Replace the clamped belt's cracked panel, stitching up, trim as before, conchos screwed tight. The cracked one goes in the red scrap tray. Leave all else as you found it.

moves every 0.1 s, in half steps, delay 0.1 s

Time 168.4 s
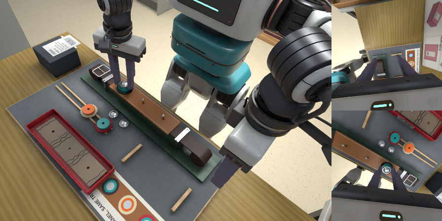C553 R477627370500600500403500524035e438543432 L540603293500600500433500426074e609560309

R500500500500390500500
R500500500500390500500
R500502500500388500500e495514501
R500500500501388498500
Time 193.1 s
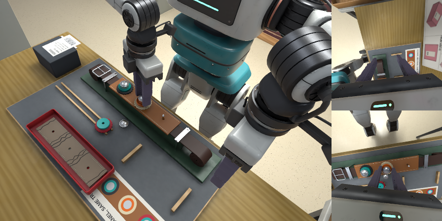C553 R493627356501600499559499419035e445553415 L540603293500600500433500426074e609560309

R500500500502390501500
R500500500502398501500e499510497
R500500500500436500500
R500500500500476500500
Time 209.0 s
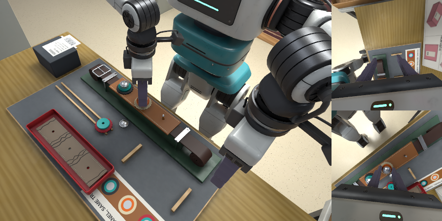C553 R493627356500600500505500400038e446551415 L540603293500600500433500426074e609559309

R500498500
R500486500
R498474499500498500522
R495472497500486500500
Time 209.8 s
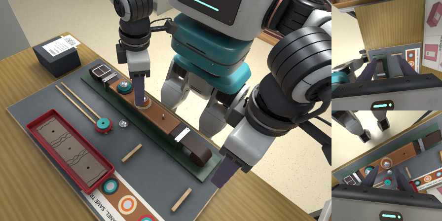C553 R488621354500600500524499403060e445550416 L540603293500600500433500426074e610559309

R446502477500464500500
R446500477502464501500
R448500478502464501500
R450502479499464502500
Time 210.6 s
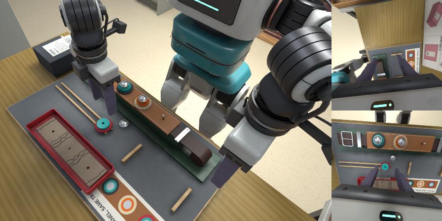C553 R466623345501600501570500429060e443556416 L540603293500600500433500426074e610559309

R481576493e496530500
R490566497
R497540498
R501520498
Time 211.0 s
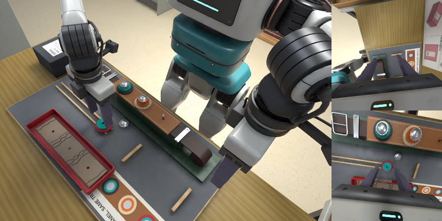C553 R462637343500600500574500433060e442563415 L540603293500600500433500426074e609560309

R500510500
hold
hold
hold
R500516500
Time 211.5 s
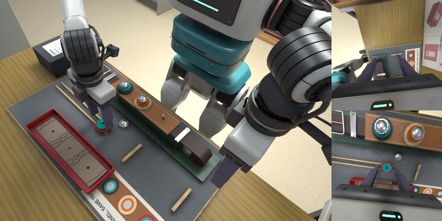C553 R462638343500600500574500433060e442564415 L540603293500600500433500426074e609560309

R502532501
R502536501
R501528498
R500514500
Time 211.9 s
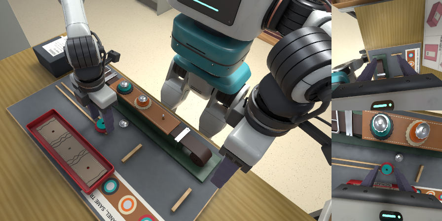C553 R463644344500600500574500433060e442567415 L540603293500600500433500426074e609560309

R500504500
hold
R500500500500500500497
hold
hold
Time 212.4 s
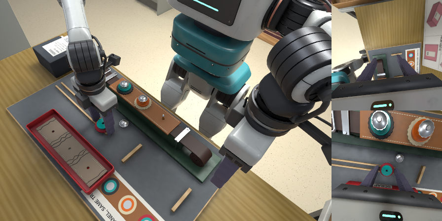C553 R463645343500600500574500433060e442567415 L540603293500600500433500426074e609560309

hold
R500500500500500500497
hold
R500500500500500500497
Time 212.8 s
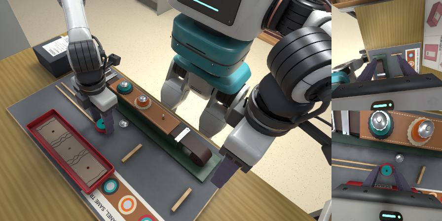C553 R463645343500600500574500433054e442567415 L540603293500600500433500426074e609560309

hold
R500500500500500500497
hold
R500500500500500500497
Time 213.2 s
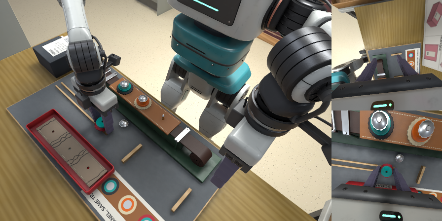C553 R463645343500600500574500433049e442567415 L540603293500600500433500426074e609560309

hold
R500500500500500500497
hold
R500500500500500500497
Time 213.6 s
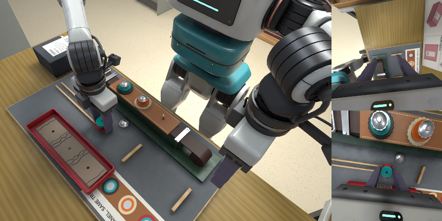C553 R463645343500600500574500433043e442567415 L540603293500600500433500426074e609560309

hold
R500500500500500500497
hold
R500500500500500500497
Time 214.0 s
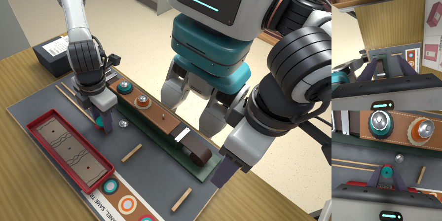C553 R463645343500600500574500433039e442567415 L540603293500600500433500426074e609560309

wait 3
R500486500
R500466500
R500436500
R503414499
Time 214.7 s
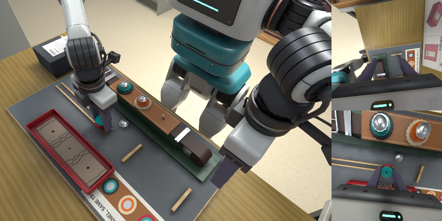C553 R463642343500600500574500433039e442566415 L540603293500600500433500426074e609560309

R524406498
R550416498
R580448499
R602480498
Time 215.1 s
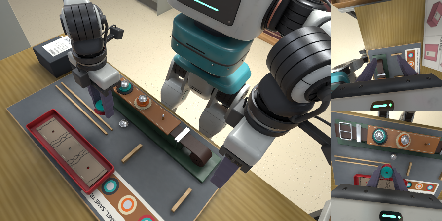C553 R468623343500600500574500433039e444557414 L540603293500600500433500426074e609560309

R611496497
R613498495e545486460
R610500496
R602502498
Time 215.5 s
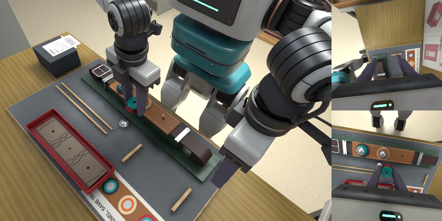C553 R491621342499600500574501433039e453553407 L540603293500600500433500426074e609560309

R573508499
R540512499
R517510499
R507506500
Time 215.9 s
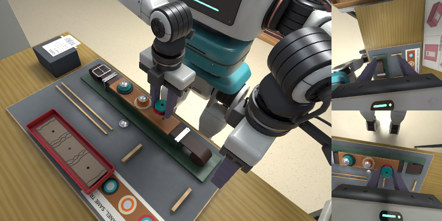C553 R507622342499600500574501433039e461553400 L540603293500600500433500426074e609560309

hold
hold
hold
hold
R500506500
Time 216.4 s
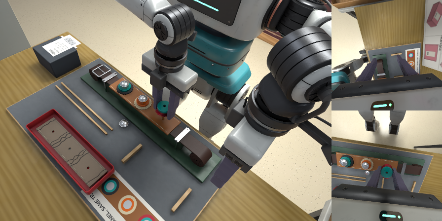C553 R508623342500600500574500433039e461553400 L540603293500600500433500426074e609560309

R500514500
R500520500
R500522500
R500524500
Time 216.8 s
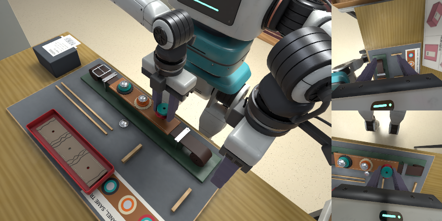C553 R508627342500600500574500433039e461555400 L540603293500600500433500426074e609560309

R500522500
R500520500
R500516500
hold
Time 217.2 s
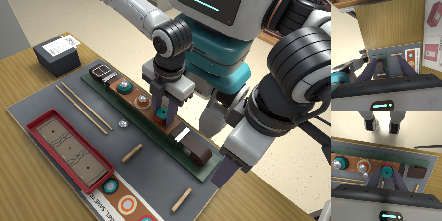C553 R508631342500600500574500433039e460557399 L540603293500600500433500426074e609560309

R500502500
hold
hold
R500500500500500500526
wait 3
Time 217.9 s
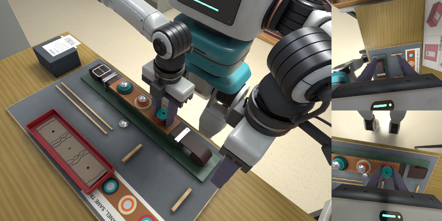C553 R508631342500600500574500433039e460558399 L540603293500600500433500426074e609560309

hold
hold
R500492500
R500478500
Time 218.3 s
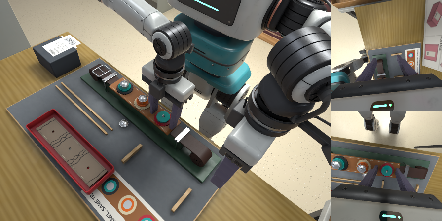C553 R508631342500600500574500433065e460558399 L540603293500600500433500426074e609560309

R490462501500500500475
R472452504
R445460506
R412482510
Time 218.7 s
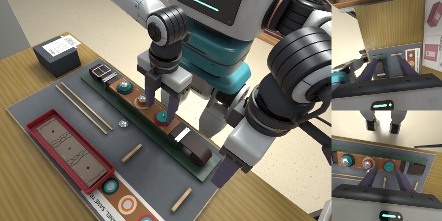C553 R504623343500600500574500433065e459554401 L540603293500600500433500426074e609560309

R394502513
R393518515500500500500
R416544512
R450576505e477530519
